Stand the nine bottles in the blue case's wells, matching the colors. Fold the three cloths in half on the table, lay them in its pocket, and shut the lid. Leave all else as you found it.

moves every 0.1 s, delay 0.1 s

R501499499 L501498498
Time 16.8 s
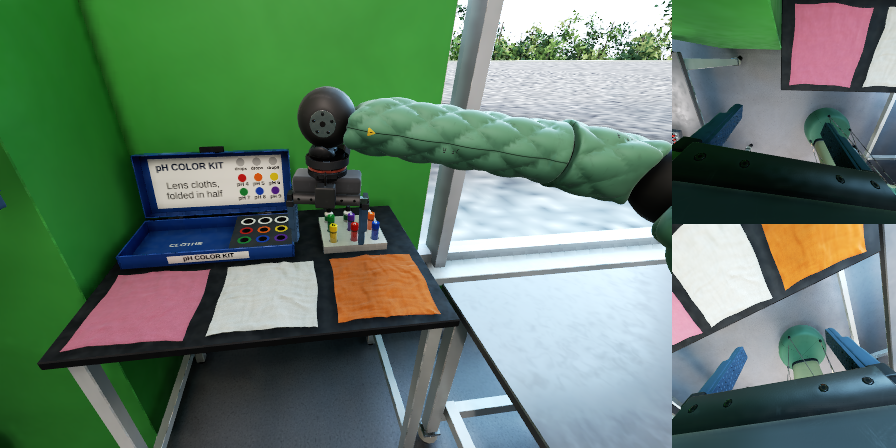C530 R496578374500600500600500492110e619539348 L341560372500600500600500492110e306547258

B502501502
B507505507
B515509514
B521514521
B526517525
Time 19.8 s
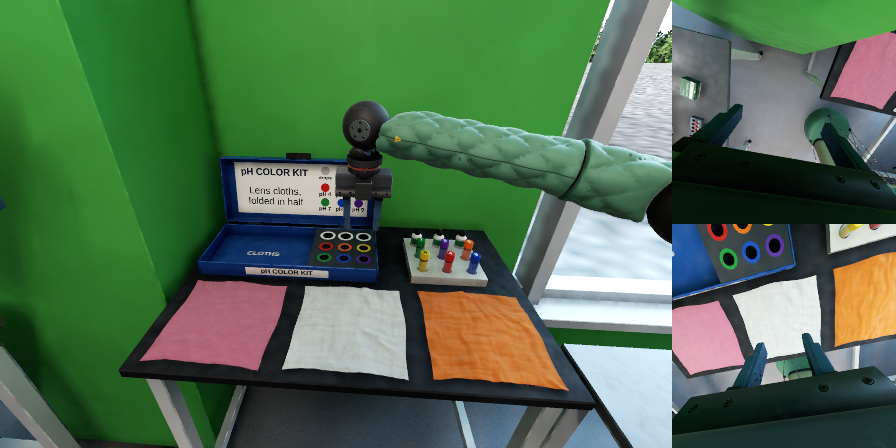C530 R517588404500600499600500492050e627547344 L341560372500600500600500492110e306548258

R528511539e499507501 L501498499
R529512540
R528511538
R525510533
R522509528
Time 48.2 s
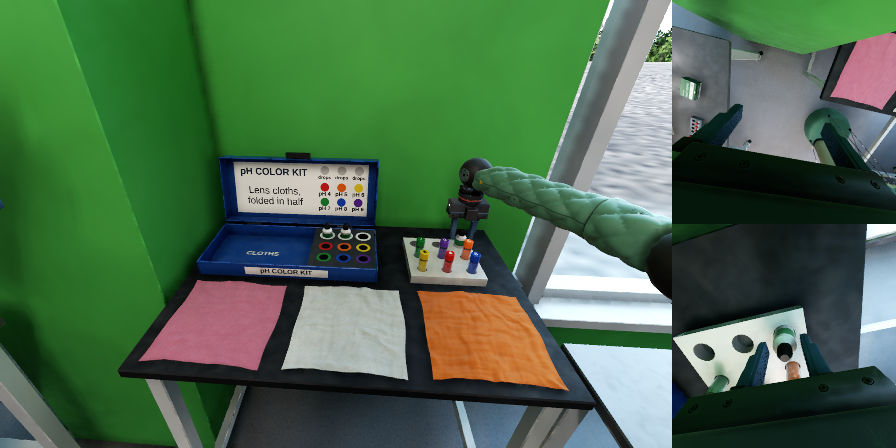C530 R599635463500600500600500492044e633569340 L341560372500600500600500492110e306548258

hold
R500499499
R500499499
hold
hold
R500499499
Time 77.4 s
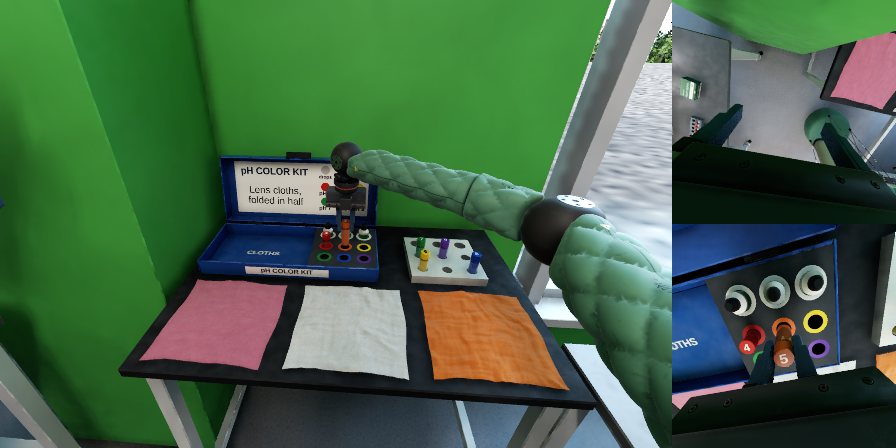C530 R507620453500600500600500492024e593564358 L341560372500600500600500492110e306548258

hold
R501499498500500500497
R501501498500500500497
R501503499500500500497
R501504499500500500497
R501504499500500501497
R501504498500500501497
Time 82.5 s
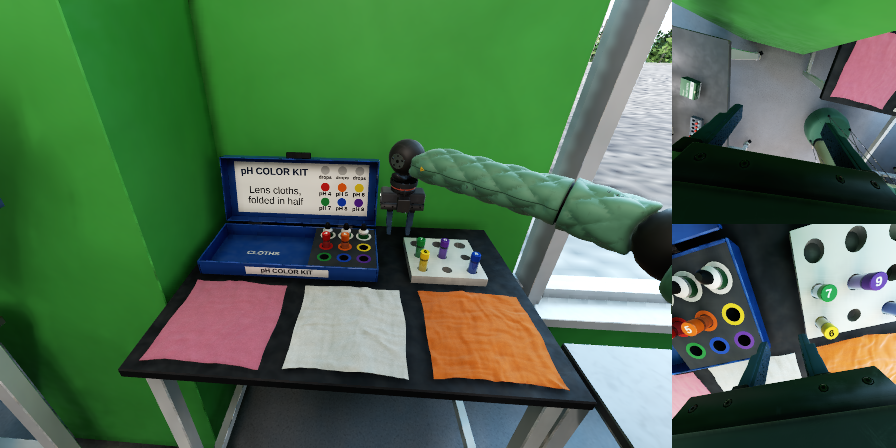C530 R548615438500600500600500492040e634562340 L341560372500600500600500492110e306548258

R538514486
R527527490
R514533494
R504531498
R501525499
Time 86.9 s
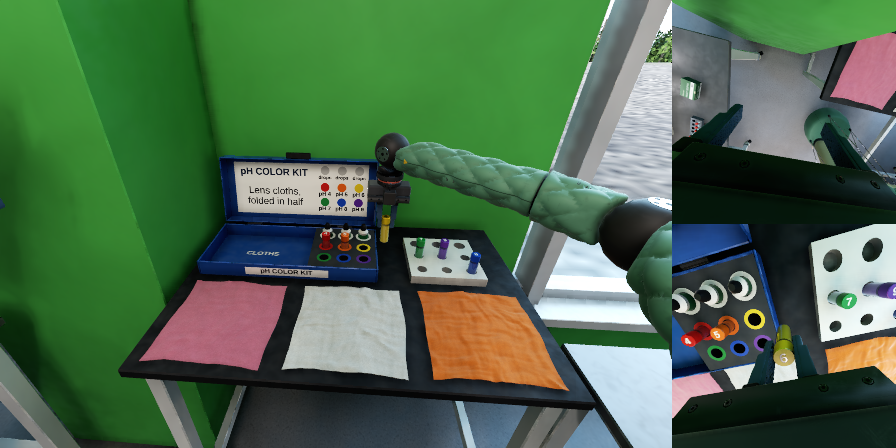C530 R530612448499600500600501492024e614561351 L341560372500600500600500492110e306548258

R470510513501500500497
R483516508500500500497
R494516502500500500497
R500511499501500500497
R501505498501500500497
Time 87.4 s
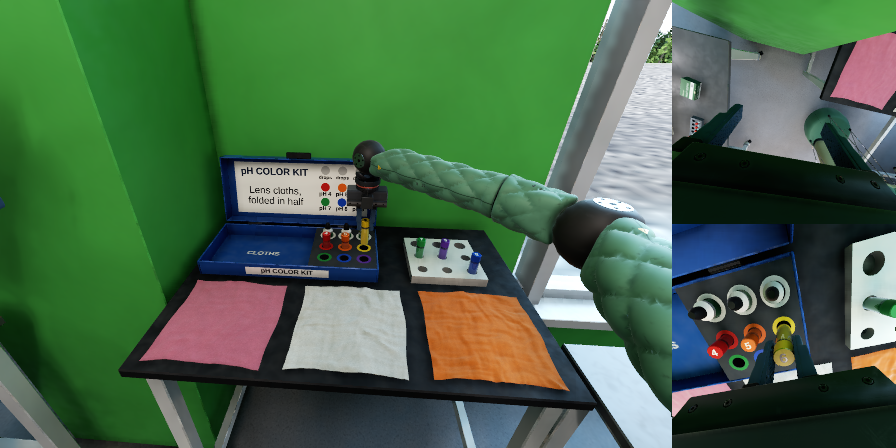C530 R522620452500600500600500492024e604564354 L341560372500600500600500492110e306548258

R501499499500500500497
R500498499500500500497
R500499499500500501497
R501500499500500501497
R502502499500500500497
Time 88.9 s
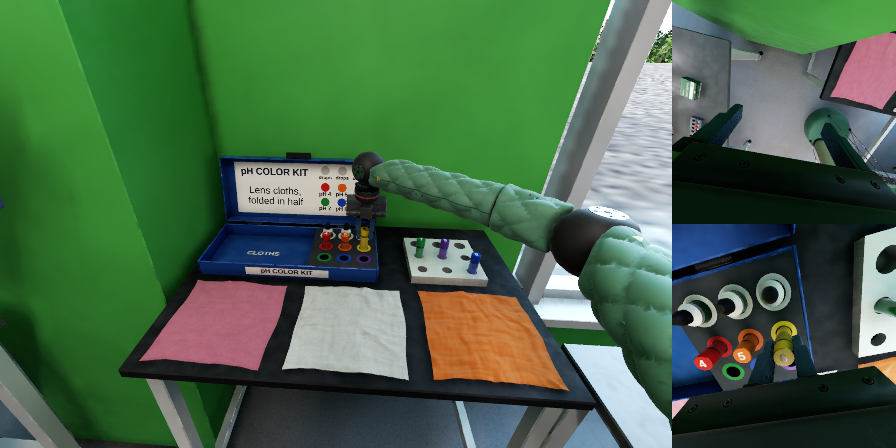C530 R521627452500600500600500492024e604567354 L341560372500600500600500492110e306548258

R500503499500500500497
R501503499500500500497
R501504499500500500497
R501504499500500500497
R500504498501500500497
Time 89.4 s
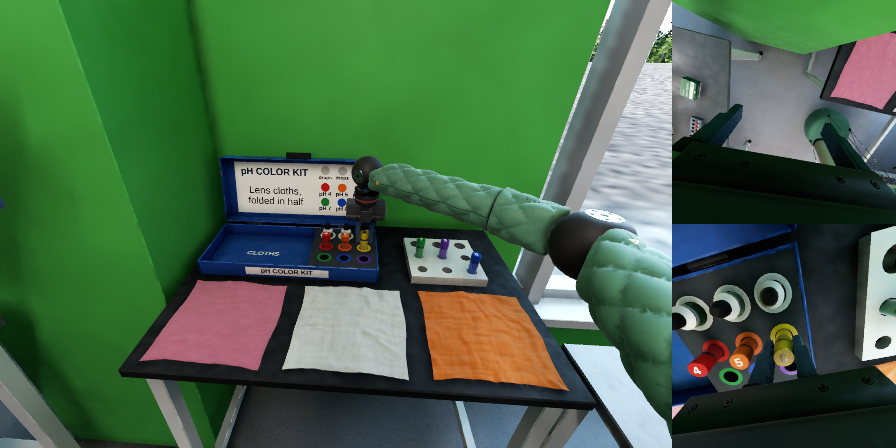C530 R521629452500600500600500492024e603569355 L341560372500600500600500492110e306548258

R501504498501500500497
R501504499500500501497
R501503499500500501497
R500501499500500500497
R501498499
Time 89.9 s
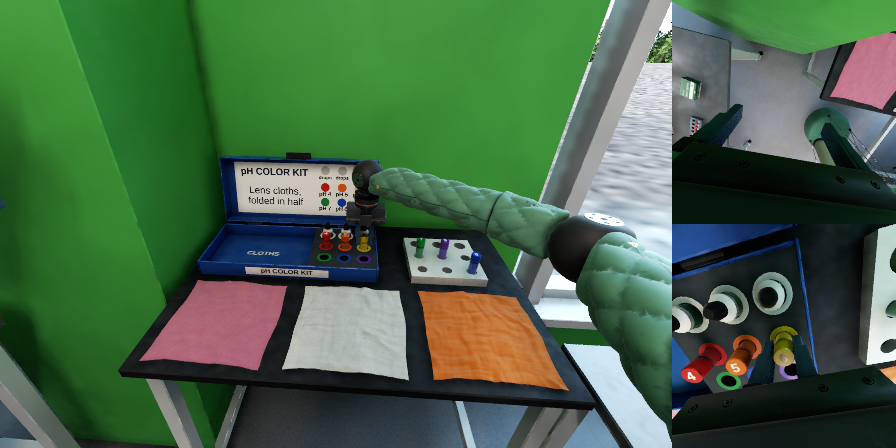C530 R521632452500600501600500492025e603570354 L341560372500600500600500492110e306548258

hold
hold
hold
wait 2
R500498498500500500516
hold
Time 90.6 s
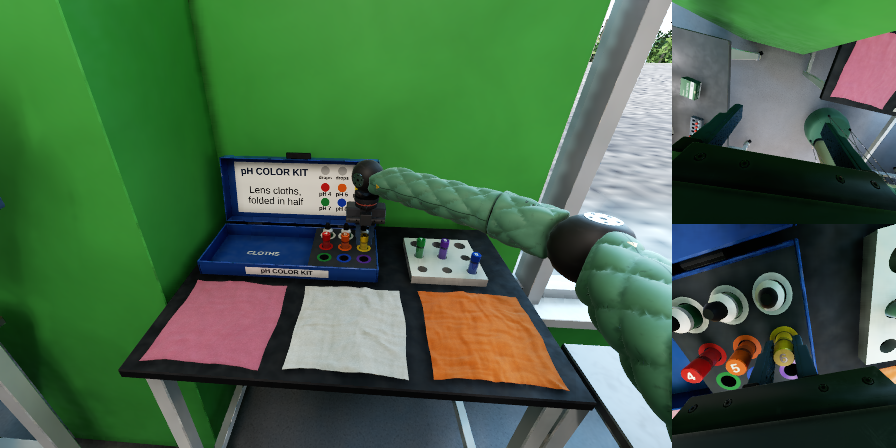C530 R521631452500600500600500492024e603570354 L341560372500600500600500492110e306548258

hold
hold
hold
R501499499
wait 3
R501486499
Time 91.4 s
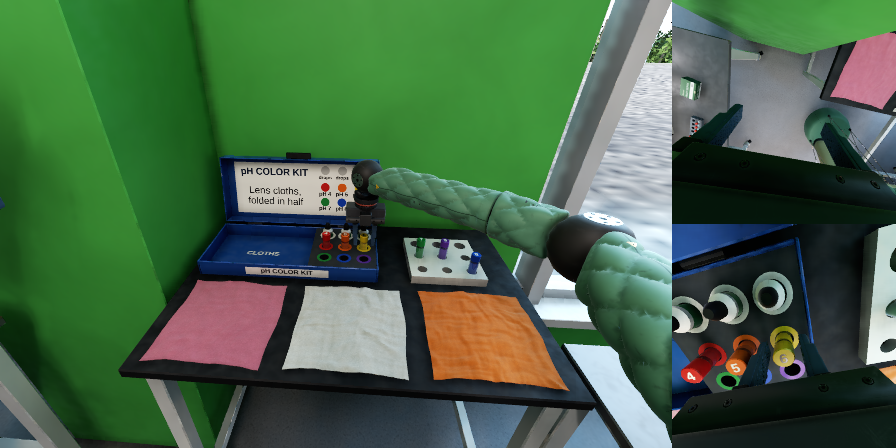C530 R521632452500600500600500492040e603570354 L341560372500600500600500492110e306548258

R502473499
R507462498
R515460498500499500500
R531470497
R545487496
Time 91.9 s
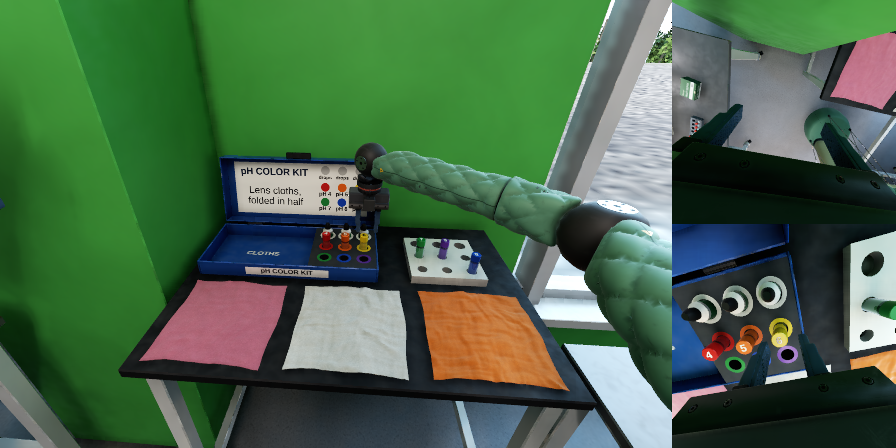C530 R526616452500600500600500493040e609562353 L341560372500600500600500492110e307548258

R552496496
R551498496
R550499496
R549501496
R541512496
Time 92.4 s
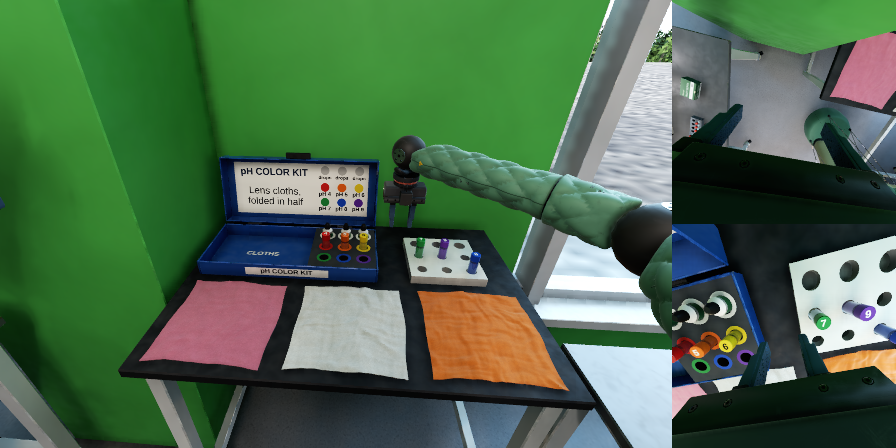C530 R552615450500600500600500493040e627562344 L341560372500600500600500492110e306548258

R532525497
R518532498
R506533498
R501527498
R500518499
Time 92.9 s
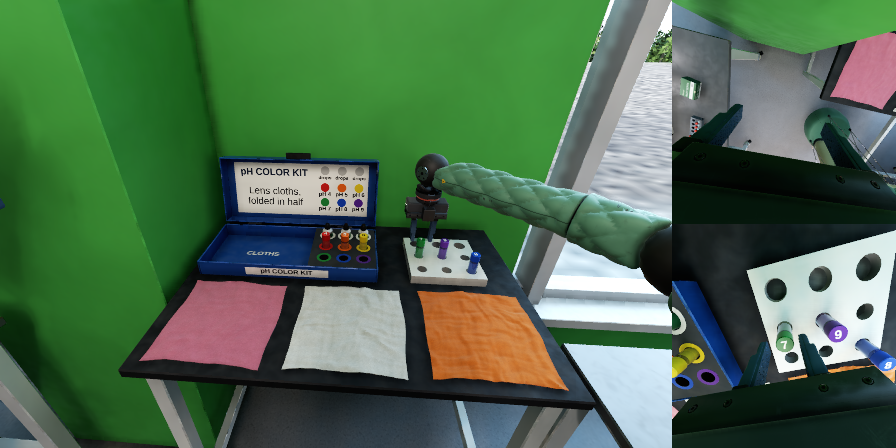C530 R563630449500600500600500493040e631569341 L341560372500600500600500492110e306548258

R501508499
R501501499
hold
hold
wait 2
R500498498500500500497
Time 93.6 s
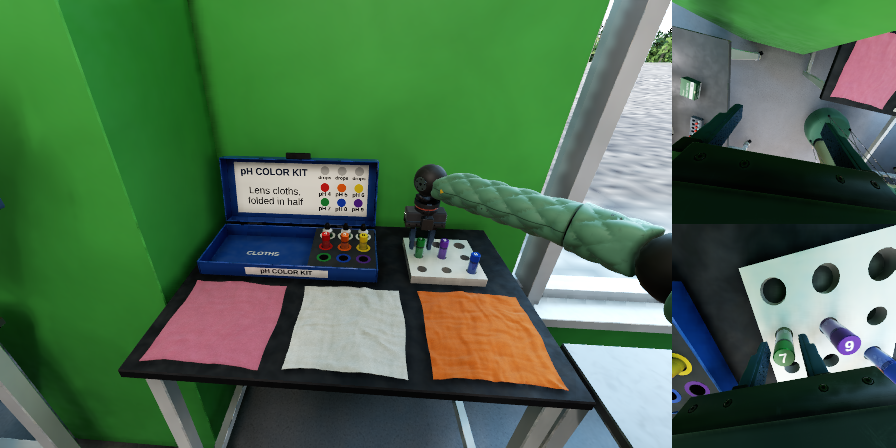C530 R563634449500600500600500493040e631571341 L341560372500600500600500492110e306548258

hold
R501498499
R501499499500500500497
hold
R501499499500500500497
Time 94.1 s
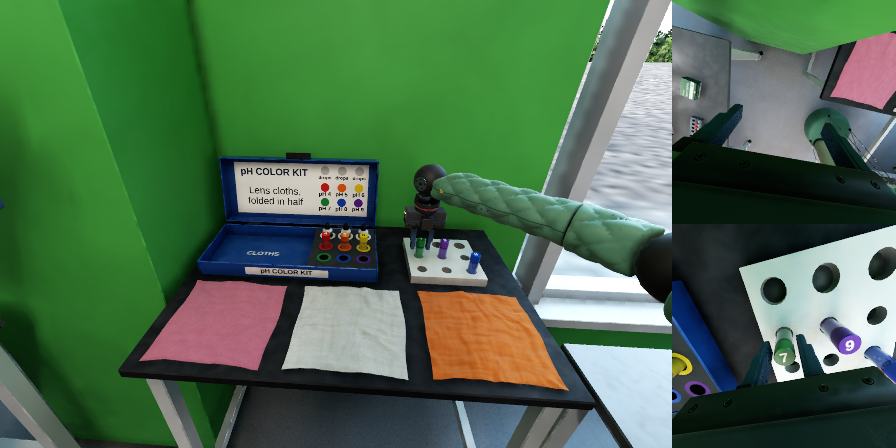C530 R563634449500600500600500493034e631571341 L341560372500600500600500492110e306548258

R501498499
R501498499500500500497
hold
R501498499500500501497
hold
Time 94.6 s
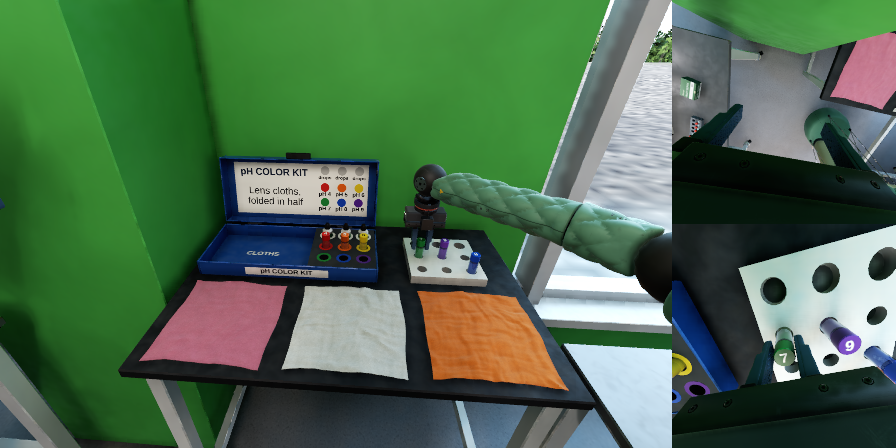C530 R563633449500600500600500493026e631571341 L341560372500600500600500492110e306548258

R501499499500500500497
hold
R500499499500500500497
R500499499500500500497
R501499499500500500497
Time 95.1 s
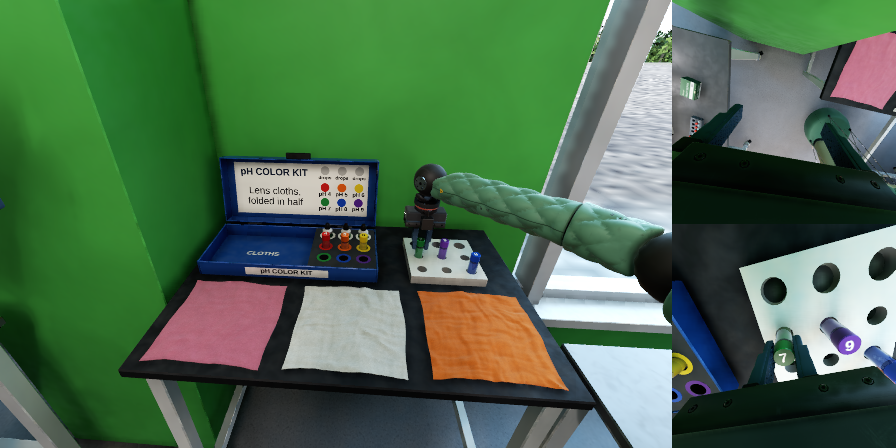C530 R563633449500600499600500493025e631571342 L341560372500600500600500492110e306548258

R501499499500500500497
R501499498500500500497
R501499498501500500497
R501499499501500500497
R501499499500500500497
R501493499500500500497
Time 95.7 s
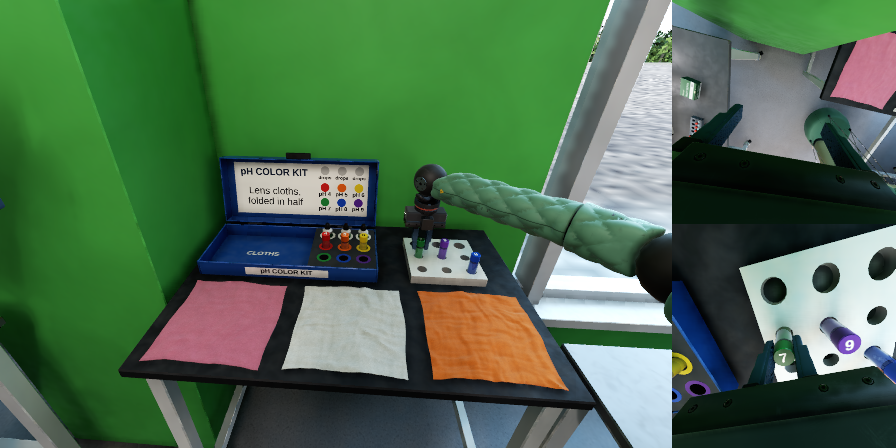C530 R563633449500600500600500493024e631571341 L341560372500600500600500492110e306548258

R501481499500500500497
R501466499500500500497
R500455499500500500497
R495452498500500500497
R485454497500500500497
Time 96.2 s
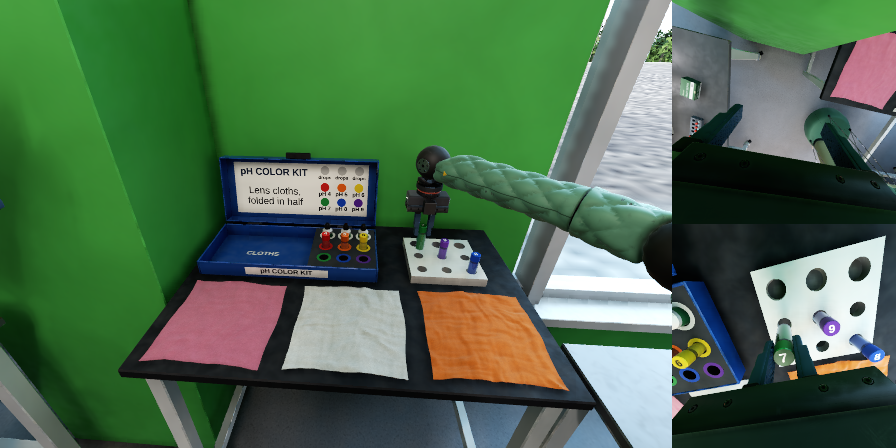C530 R562616449500600500600500493024e631563342 L341560372500600500600500492110e306548258

R472467495500500500497
R460483493500500500497
R453495492500500500497
R450498492500500500497
R451499491500500500497
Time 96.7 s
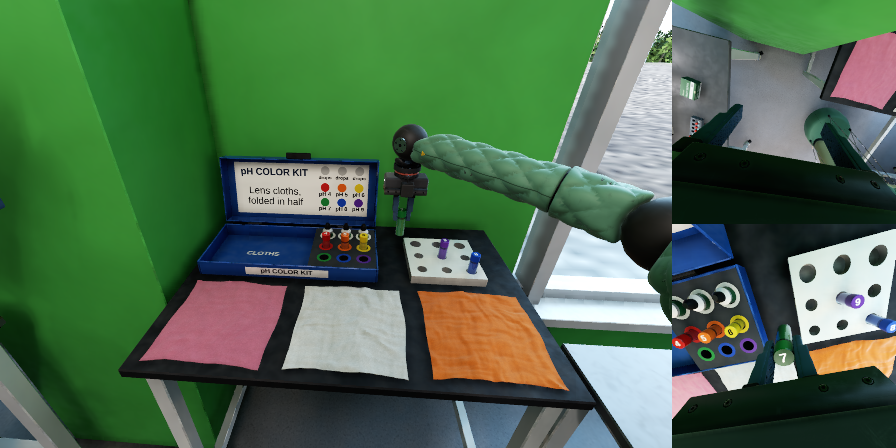C530 R541607446500600500600500493024e621559348 L341561372500600500600500492110e306548258

R452498491500500501497
R451498492500500501497
R451498492500500500497
R451499491
R450498491
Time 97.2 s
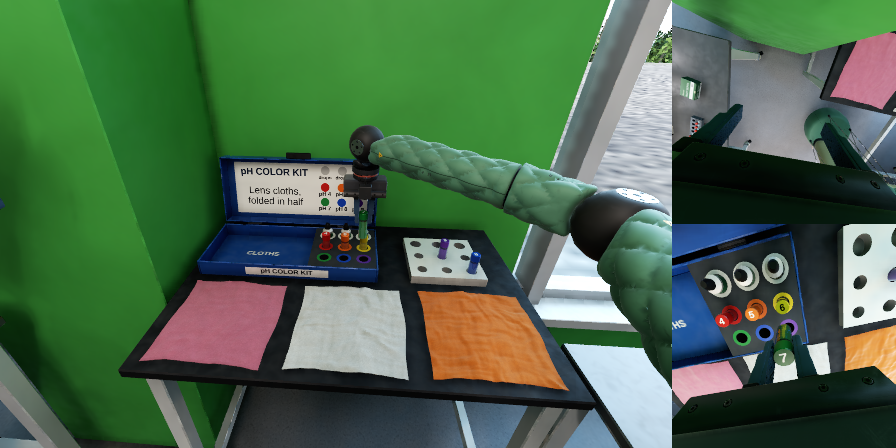C530 R513607442500600499600500493024e605559354 L341560372500600500600500492110e306548258

R452500492500500501497
R451503492500500501497
R462511493501500500497
R479522495501500500497
R494527497
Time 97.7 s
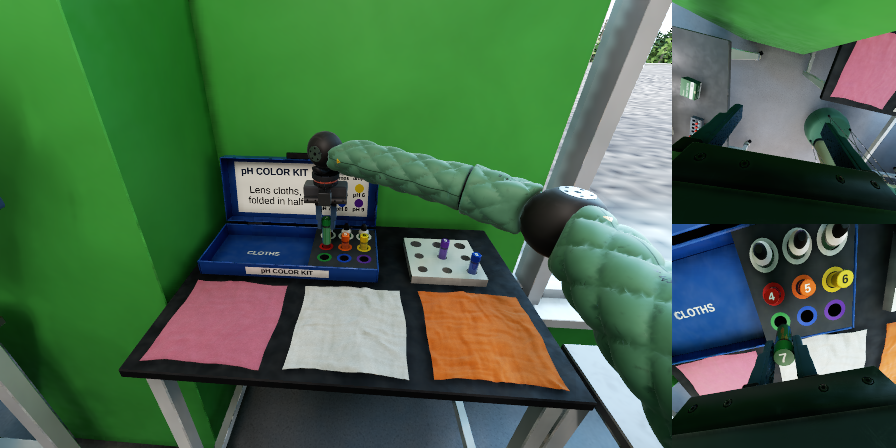C530 R492613439500600500600500493024e591562359 L342561372500600500600500492110e307548258

R500523498500500501497
R501512499500500501497
R501504499500500500497
R500499499500500500497
hold
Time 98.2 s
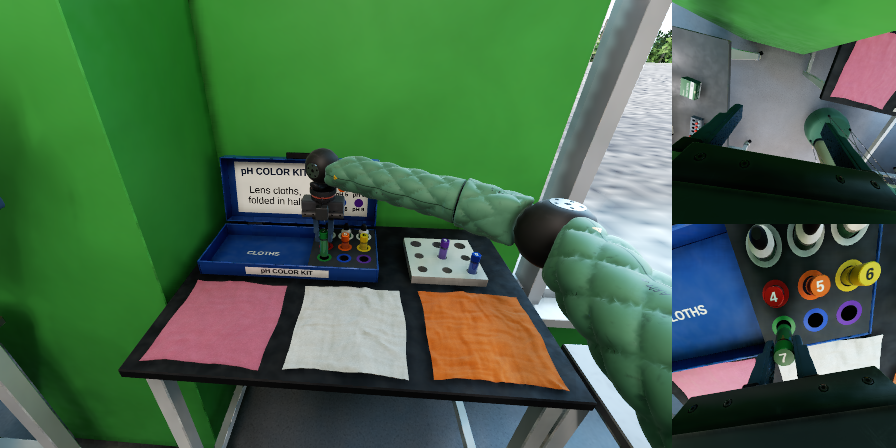C530 R491620439500600500600500493024e590565358 L341560372500600500600500492110e306548258

R501499499500500500497
R502500499500500500497
R502502499500500500497
R501503499500500500497
R501504499500500500497
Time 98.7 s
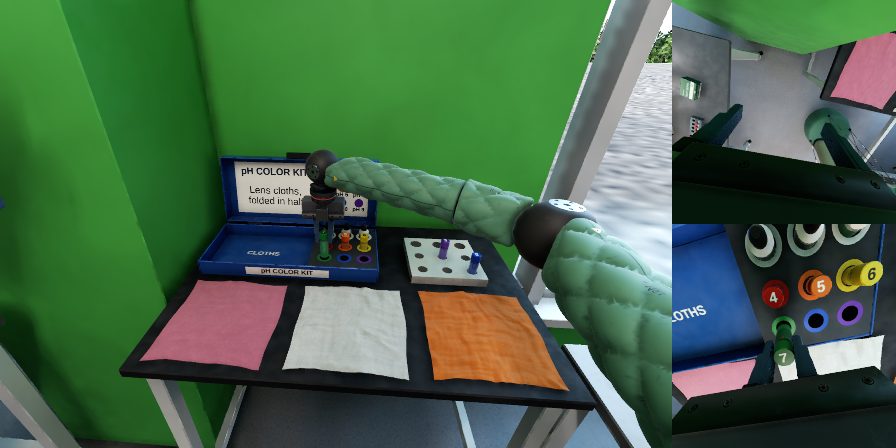C530 R491621439500600499600500493024e590566358 L341560372500600500600500492110e307548258

R501504499501500500497
R501504499501500500497
R501503499500500500497
R501503499500500500497
R501504499500500500497
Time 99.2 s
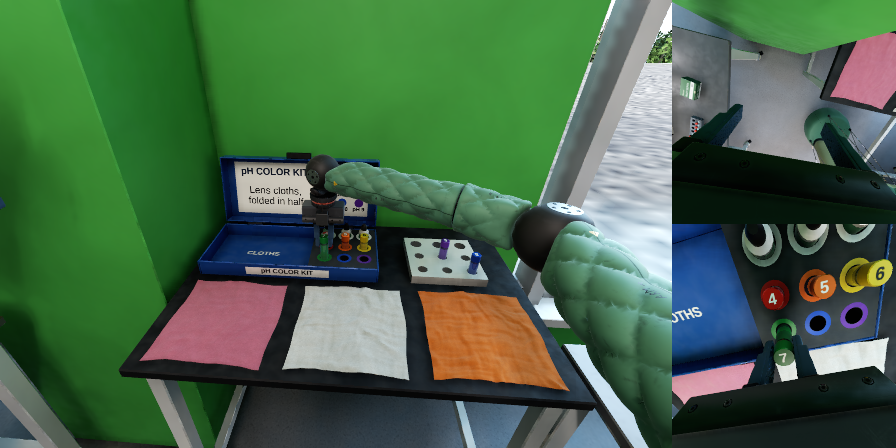C530 R492625439500600500600500493024e590567358 L341560372500600500600500492110e307548258

R501504499500500500497
R501504499500500500497
R501504499500500500497
R501504498500500501497
R500503498500500501497
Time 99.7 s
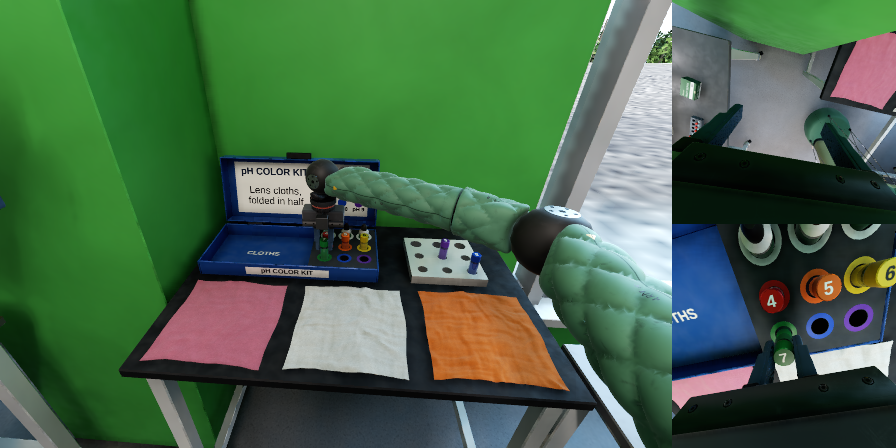C530 R492628439500600500600500493024e590569358 L341560372500600500600500492110e307548258

R501504499500500500497
R501504499
R501504499
R500503499
R501503499
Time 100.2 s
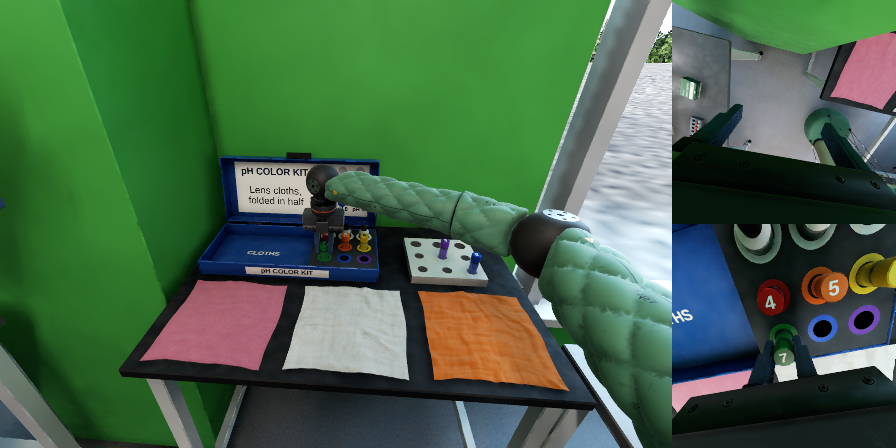C530 R491631439500600499600500493024e590571358 L341560372500600500600500492110e307548258

R501502499500500500497
R501501499500500500497
R501498499
hold
hold
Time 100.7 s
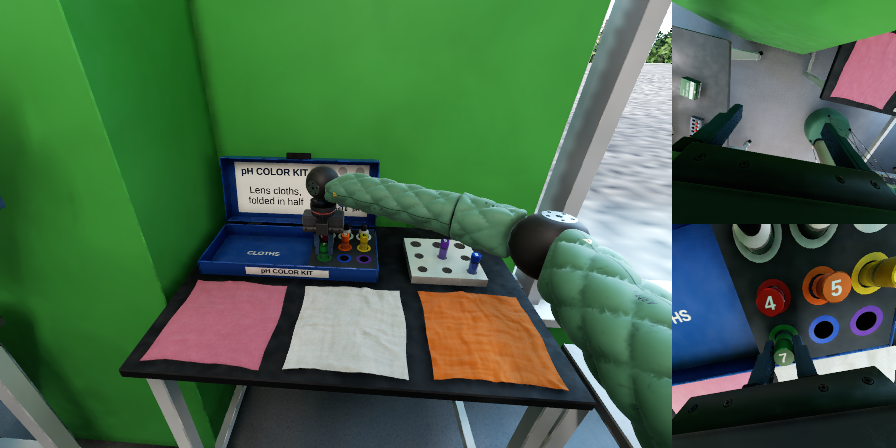C530 R492631440500600499600500493024e589571358 L341560372500600500600500492110e307548258

hold
hold
R501498498500500500497
R501498499500500500516
hold
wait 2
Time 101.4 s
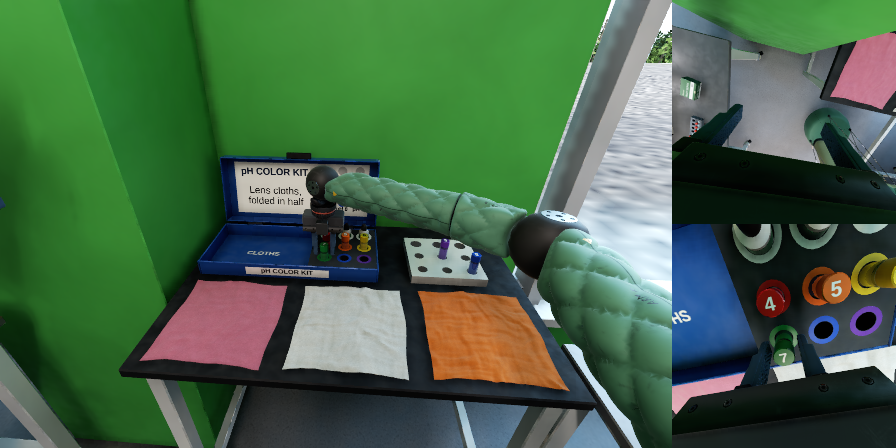C530 R492631439500600499600500493040e589571358 L341560372500600500600500492110e307548258

hold
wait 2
R501487498
R502474498501500500500
R507463498
R515460497
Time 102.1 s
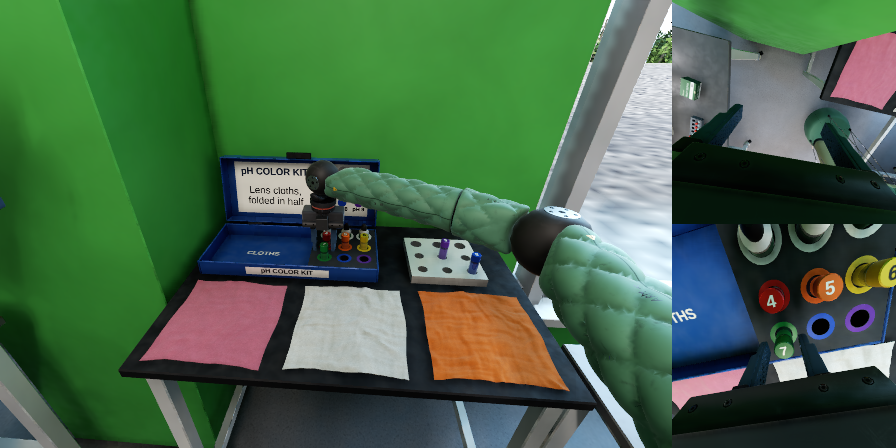C530 R492624439500600500600500493040e591566358 L341560372500600500600500492110e307548258

R529471497500501501500
R543486496
R550496495500500500500
R550498494
R549499494
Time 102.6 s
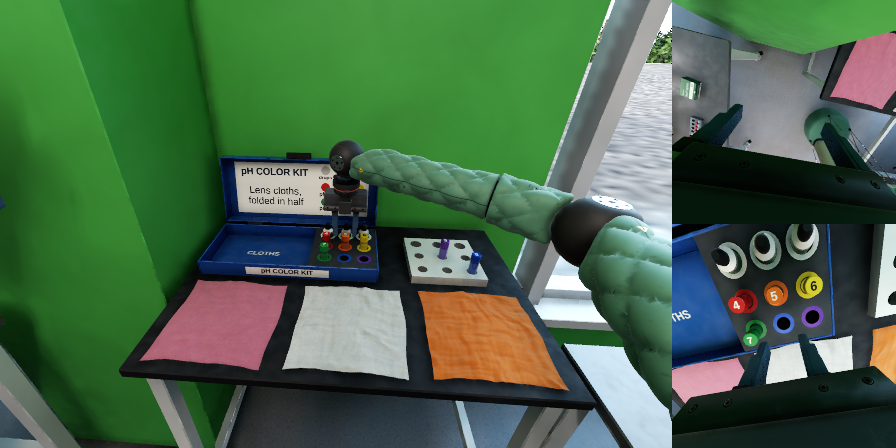C530 R512615438500600501600500492040e610563353 L342560372500600500600500492110e306548258

R549499495
R550498495
R550498494
R550499494
R550499495
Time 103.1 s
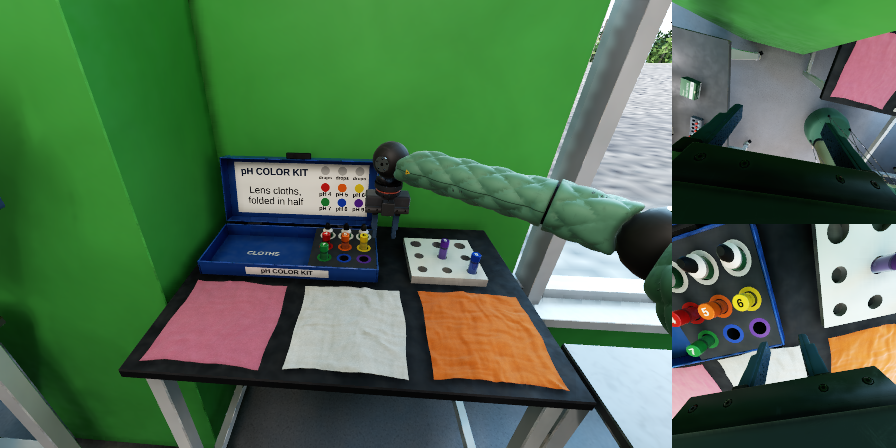C530 R538615435500600501600500492040e630563343 L341560372500600500600500492110e306548258

R549499495
R549499495
R549499494
R550499494
R550499494
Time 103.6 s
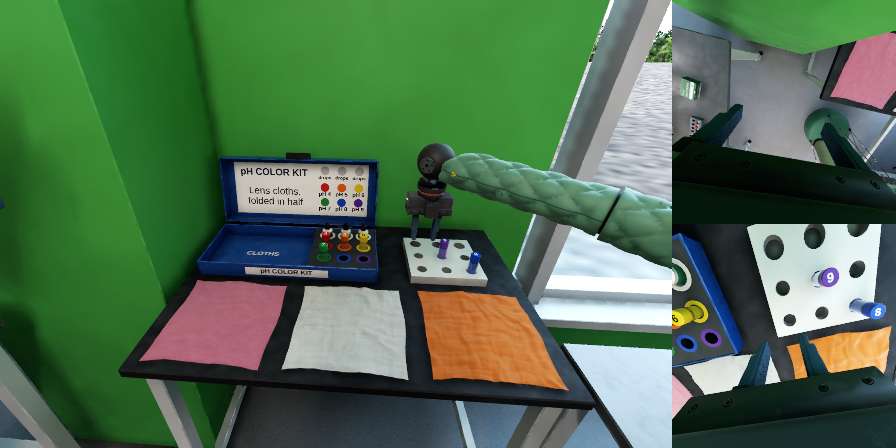C530 R565615433500600501600500492040e646563332 L341560372500600500600500492110e306548258

R549499495
R550499495
R549502495
R541513495
R531526496
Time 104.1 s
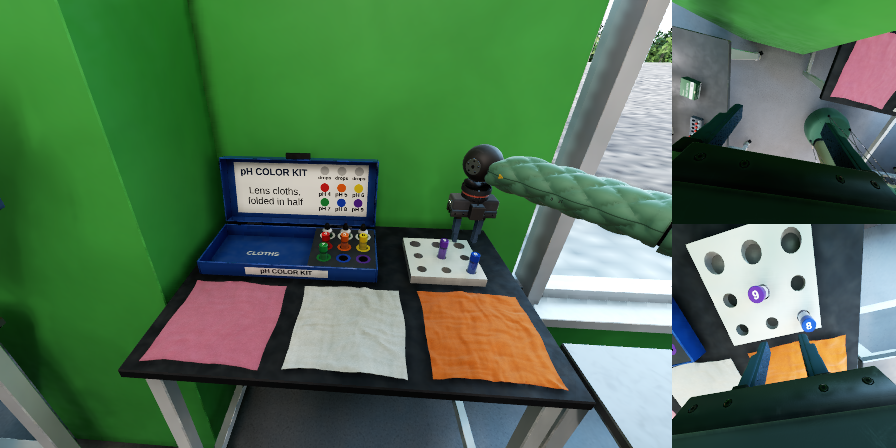C530 R591616430500600501600500492040e658565320 L341560372500600500600500492110e306548258

R517533498
R505532499e495513504
R500526499e494510505
R500517499e494509505
R501508499e494505506
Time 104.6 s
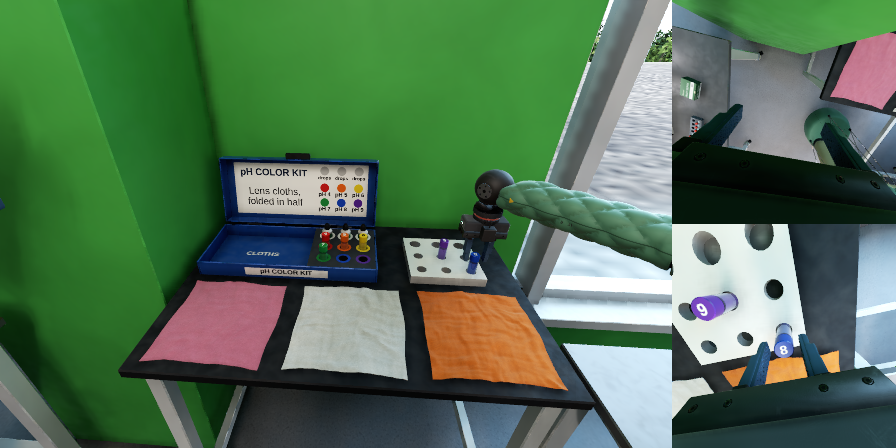C530 R597632430500600500600500492040e659570319 L340561372500600500600500492110e306548258

R501502499
hold
hold
R500499499500500500497
hold
hold
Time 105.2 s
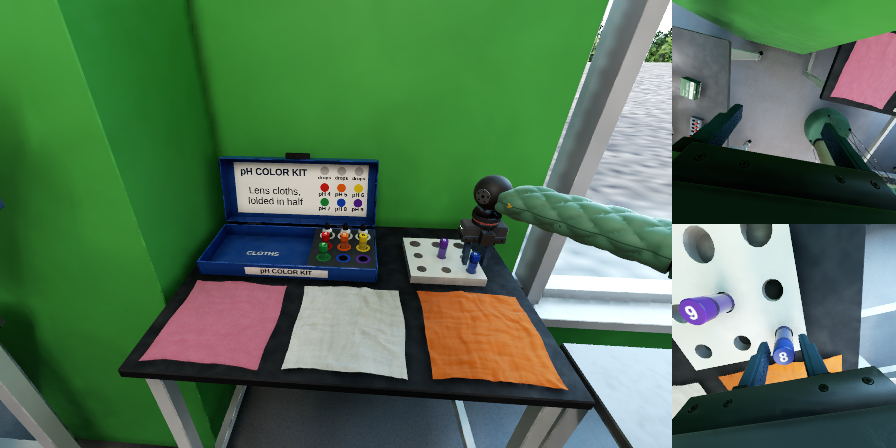C530 R597634430500600500600500492038e658570319 L340560372500600500600500492110e306548258

R501498499500500500497
hold
R501499499500500500497
R501499499
R501499499500500500497
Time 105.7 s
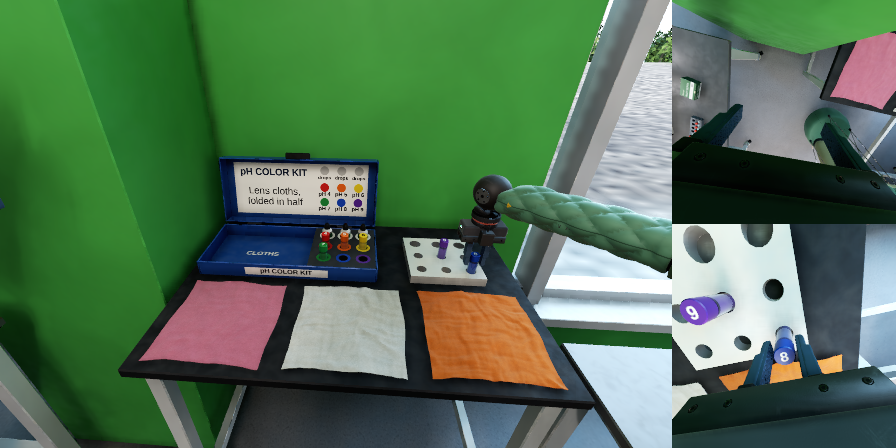C530 R597634430500600500600500492031e658570319 L341560372500600500600500492110e306548258

hold
R501498499500500501497
hold
R501499499501500500497
hold
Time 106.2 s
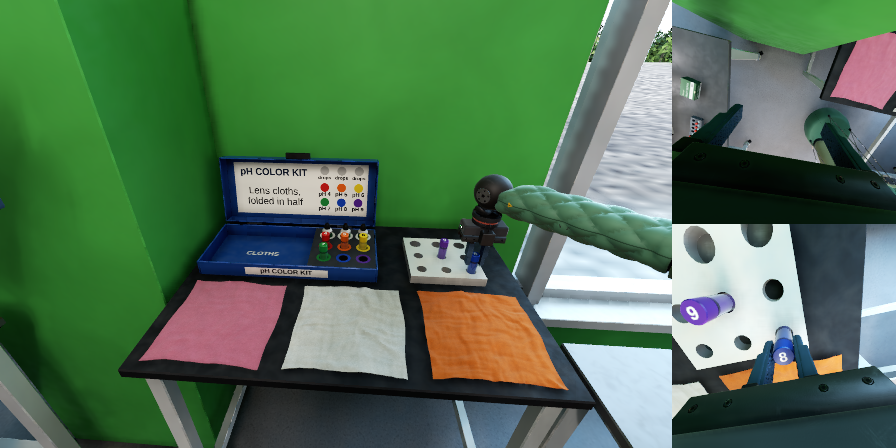C530 R597633430499600500600501492025e659570319 L341560372500600500600500492110e306548258

R501499498500500500497
R501499499500500500497
R501499499500500500497
R500499499500500500497
R500499499500500500497
R501499499500500500497
R501497499500500500497
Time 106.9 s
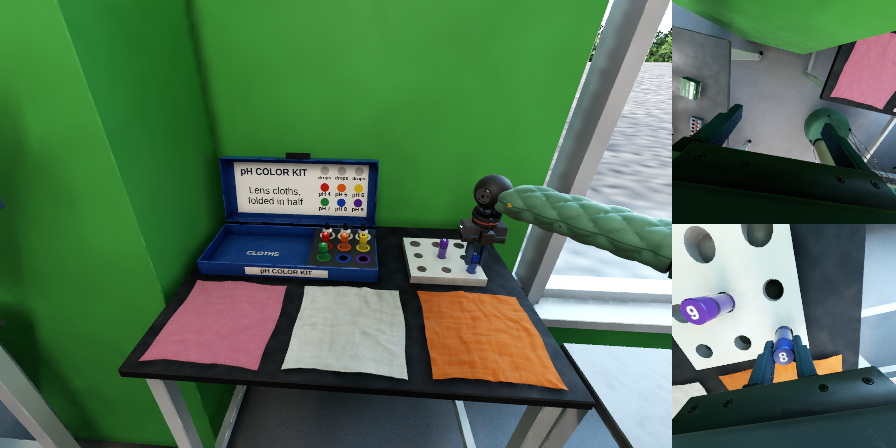C530 R597633430500600500600500492024e659570319 L341560372500600500600500492110e306548258

R501488499500500500497
R500475499500500500497
R499462498500500500497
R496455499500500500497
R481461501500500500497
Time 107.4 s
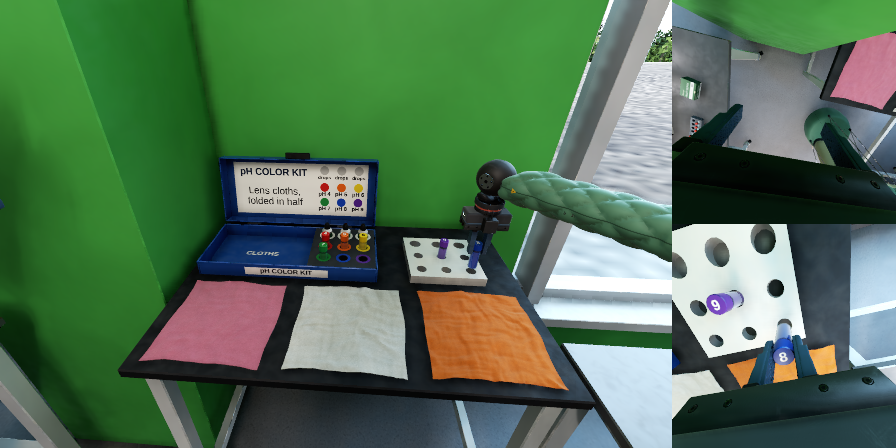C530 R596619430500600500600500492024e659564319 L340560372500600500600500492110e305548258

R466474502500500500497
R456487503500500500497
R453496504500500500497
R452499503500500501497
R452499503501500501497
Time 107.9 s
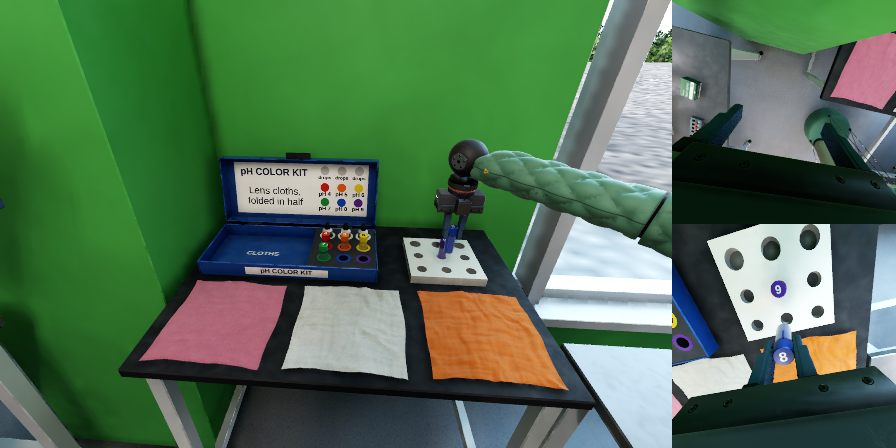C530 R573612432500600500600500492024e648562330 L341560372500600500600500492110e306548258

R452498503501500500497
R451498503500500500497e465498526
R450498503e463499526
R451498503500500500497
R451498503500500501497
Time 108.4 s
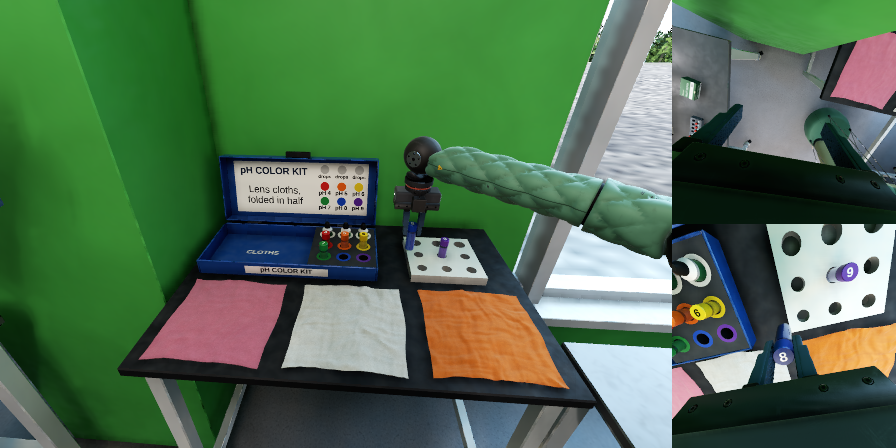C530 R545611434500600500600500492024e632560341 L341559372500600500600500492110e306547258

R453498503501500501497
R452498503501500500497
R450498503500500500497
R452498503
R453500503501500500497
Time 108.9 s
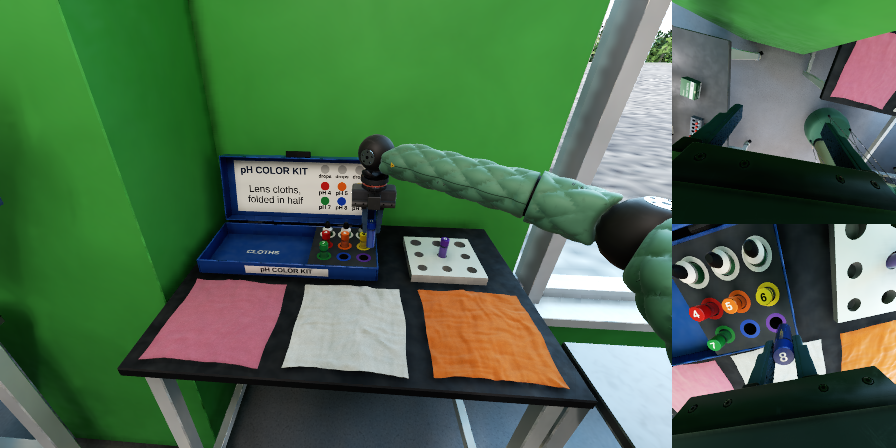C530 R518611437500600500600500492024e613561351 L341559372500600500600500492110e306547258

R463506502501500500497
R472513501500500501497
R486517500500500501497
R497515499501500500497
R501508499501500500497
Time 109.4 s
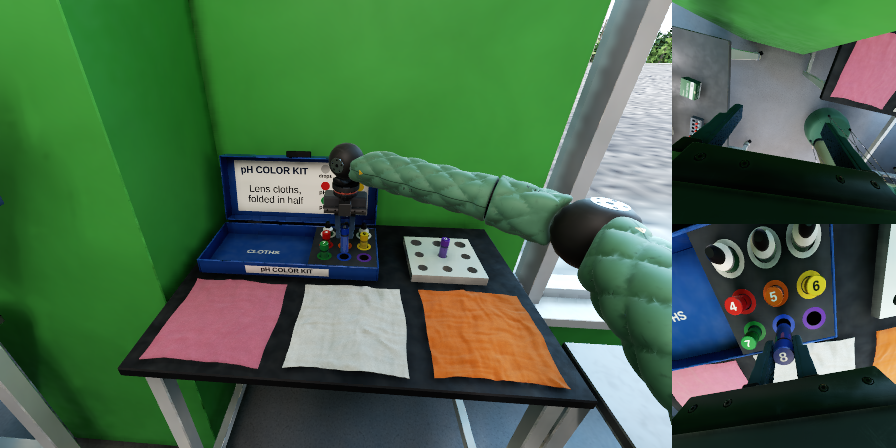C530 R506618438500600500600500492024e603564355 L341559372500600500600500492110e307547258

R501501499500500500497
R500499499500500500497
hold
R501498499500500500497
R502498499500500500497
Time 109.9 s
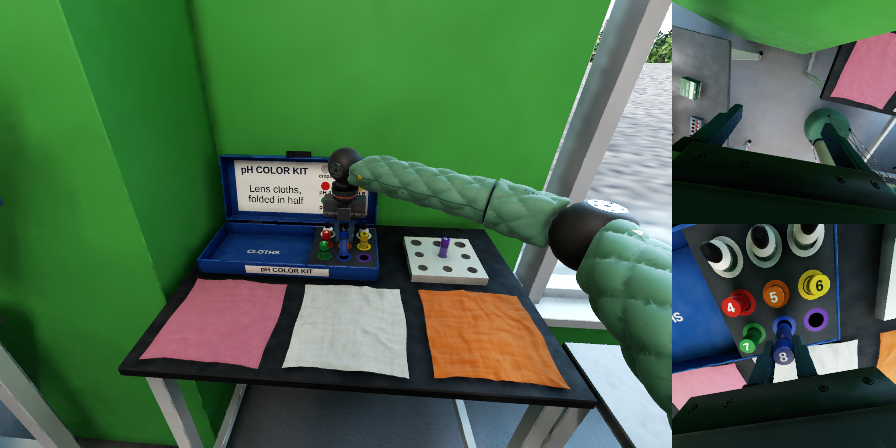C530 R506619438500600500600500492024e603564355 L341559372500600500600500492110e307547258

R502498499500500500497
R503498499500500500497
R502498499500500501497
R501498499500500501497
R500498498500500500497
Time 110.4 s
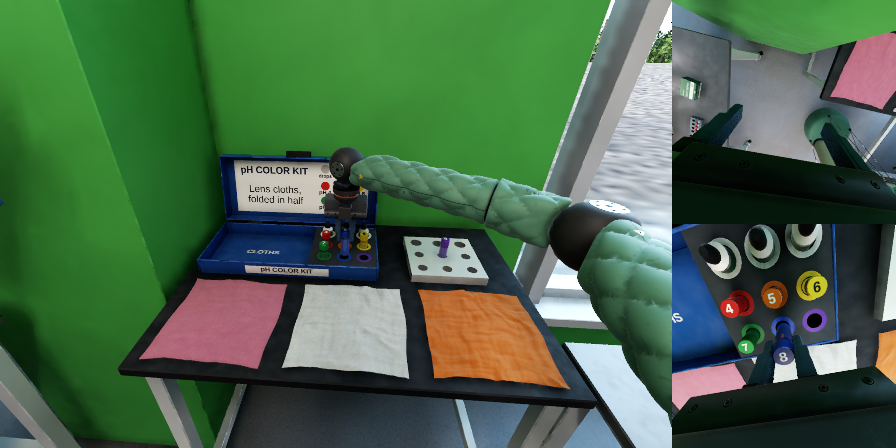C530 R506619438499600500600501492024e603565355 L341559372500600500600500492110e306547258

R500498498500500500497
R501500499
R501502499500500500497
R500503499500500500497
R500504499500500500497
